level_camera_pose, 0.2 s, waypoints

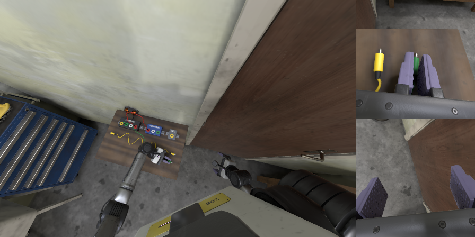R 248 773 -5, -26 87 41, 30 -33 89, 94. L -67 834 6, 78 50 -38, -44 0 -90, 11. Base. Camera 856, 0 94 34, 100 0 0
R562693249474587541530467589094 L483708251578550462456500410011 B500500500

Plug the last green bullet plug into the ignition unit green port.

L483709251578550462456500410000
